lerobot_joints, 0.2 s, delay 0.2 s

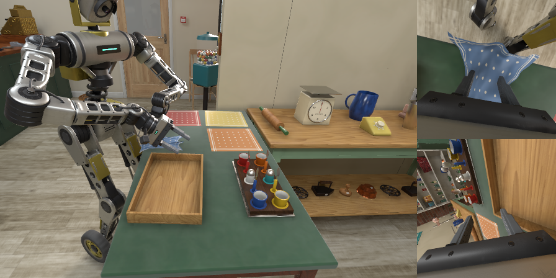R joints 68 43 -100 113 8 -43 -14, 493 -63 121, 70 43 -58, -49 -30 -82, 61. L joints 34 29 -72 115 49 -95 -73, 268 59 14, -12 -7 -99, -52 85 0, 51. Torso joints 428. Base. Camera 909 -700 543, -38 80 -46, 89 45 4
{"right_j1.pos": 67.5, "right_j2.pos": 43.3, "right_j3.pos": -100.4, "right_j4.pos": 113.4, "right_j5.pos": 8.2, "right_j6.pos": -43.5, "right_j7.pos": -14.2, "right_grip.pos": 56, "left_j1.pos": 33.9, "left_j2.pos": 28.8, "left_j3.pos": -71.9, "left_j4.pos": 115.1, "left_j5.pos": 48.9, "left_j6.pos": -94.5, "left_j7.pos": -72.8, "left_grip.pos": 46, "t1.pos": 427.9, "forward.pos": 0.0, "left.pos": 0.0, "turn_left.pos": 0.0}

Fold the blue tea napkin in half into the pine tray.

{"right_j1.pos": 67.5, "right_j2.pos": 43.3, "right_j3.pos": -100.4, "right_j4.pos": 113.4, "right_j5.pos": 8.2, "right_j6.pos": -43.5, "right_j7.pos": -14.2, "right_grip.pos": 56, "left_j1.pos": 32.9, "left_j2.pos": 27.9, "left_j3.pos": -73.1, "left_j4.pos": 116.2, "left_j5.pos": 47.6, "left_j6.pos": -94.8, "left_j7.pos": -70.9, "left_grip.pos": 46, "t1.pos": 427.7, "forward.pos": 0.1, "left.pos": -0.1, "turn_left.pos": 0.0}
